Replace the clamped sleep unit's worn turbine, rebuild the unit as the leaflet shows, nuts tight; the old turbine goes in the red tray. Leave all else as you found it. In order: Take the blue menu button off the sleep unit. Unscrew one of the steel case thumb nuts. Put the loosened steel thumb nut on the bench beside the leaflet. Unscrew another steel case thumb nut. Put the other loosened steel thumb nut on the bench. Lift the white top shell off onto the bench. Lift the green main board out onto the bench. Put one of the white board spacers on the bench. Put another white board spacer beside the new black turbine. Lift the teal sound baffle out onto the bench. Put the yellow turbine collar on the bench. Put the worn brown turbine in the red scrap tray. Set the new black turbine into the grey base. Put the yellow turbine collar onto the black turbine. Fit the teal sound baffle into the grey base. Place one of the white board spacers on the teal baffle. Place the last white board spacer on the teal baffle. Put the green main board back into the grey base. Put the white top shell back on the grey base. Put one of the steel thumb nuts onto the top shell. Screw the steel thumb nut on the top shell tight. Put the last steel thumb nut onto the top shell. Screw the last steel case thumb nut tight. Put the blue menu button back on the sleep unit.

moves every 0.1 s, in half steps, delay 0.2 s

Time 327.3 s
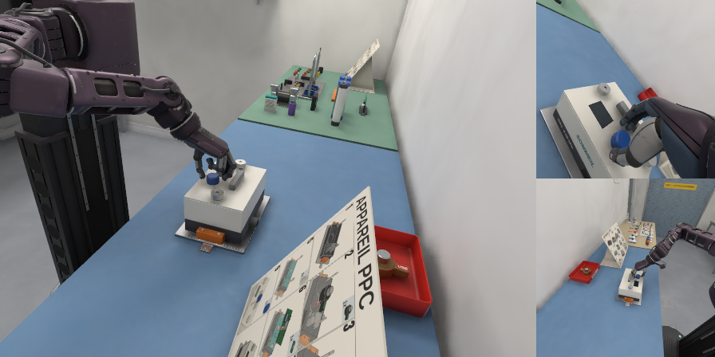C530 R479592412505600499599495509036t512515605i520563605m505564605r491534554l482533550e408535362

R479488496502500509500
R471494495
R471500495
R480506498e485496497
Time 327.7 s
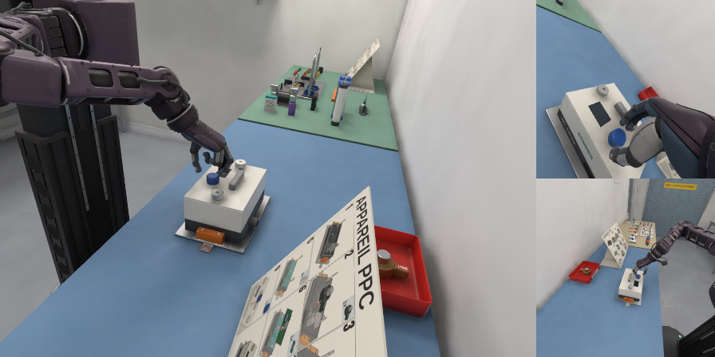C530 R476589411500600500600500509036t512515605i520563605m505564605r491534555l482533550e405532361

R493510501e493498498
R500510503
R500512503
R500516503
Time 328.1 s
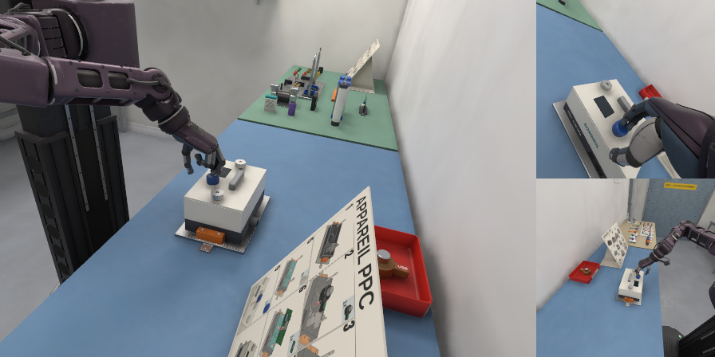C530 R473590410501600500600499509035t512515605i520563605m505563605r491534555l482533550e403532361

R498518501
Ri500501501
Ri500502501m500502502
hold
